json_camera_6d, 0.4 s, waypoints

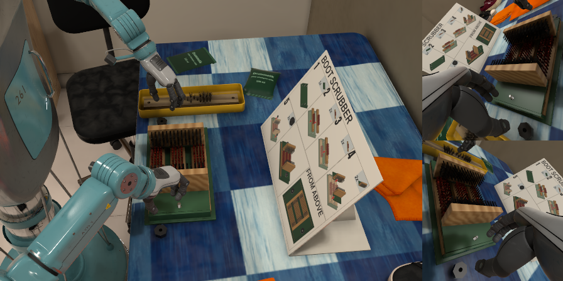R -103 137 999, 1 69 73, 73 -50 46, 46, tips 15 17 125, 24 77 126, 7 77 126. L -127 -109 1232, 2 69 73, -85 -37 38, 45, tips 15 -17 124, 24 -76 126, 7 -77 125. Base. Camera 1677, -2 -69 -73
{"right": {"position": [-0.103, 0.137, 0.999], "rotation": [-0.681, -0.530, 0.505, 0.732, -0.498, 0.464], "gripper": 0.046, "thumb": [0.015, 0.017, 0.125], "index": [0.024, 0.077, 0.126], "middle": [0.007, 0.077, 0.126]}, "left": {"position": [-0.127, -0.109, 1.232], "rotation": [-0.534, 0.622, -0.573, -0.845, -0.374, 0.382], "gripper": 0.045, "thumb": [0.015, -0.017, 0.124], "index": [0.024, -0.076, 0.126], "middle": [0.007, -0.077, 0.125]}, "base": [0.000, 0.000, 0.000]}

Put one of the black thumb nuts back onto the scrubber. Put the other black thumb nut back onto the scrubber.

{"right": {"position": [-0.117, 0.172, 1.017], "rotation": [-0.293, -0.694, 0.658, 0.956, -0.221, 0.193], "gripper": 0.046, "thumb": [0.015, 0.017, 0.125], "index": [0.024, 0.078, 0.126], "middle": [0.007, 0.077, 0.126]}, "left": {"position": [-0.142, -0.092, 1.268], "rotation": [-0.080, 0.724, -0.685, -0.997, -0.043, 0.071], "gripper": 0.045, "thumb": [0.015, -0.016, 0.124], "index": [0.024, -0.077, 0.125], "middle": [0.007, -0.077, 0.125]}, "base": [0.000, 0.000, 0.000]}
